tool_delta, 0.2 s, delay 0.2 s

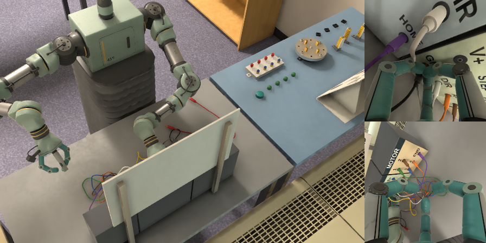R -389 1228 716, 38 83 -41, -57 56 60, 27, tips 0 -21 132, 18 11 133, -18 11 132. L -2 1401 790, 49 45 -75, 23 -89 -39, 0, tips 0 3 127, 10 -3 131, -10 0 132. Base. Camera 2317, 3 79 61, 100 -3 0

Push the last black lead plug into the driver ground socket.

R500500500i500500500m500500500 L500498497504500500500t500496498i484506488m518504487 B500500500
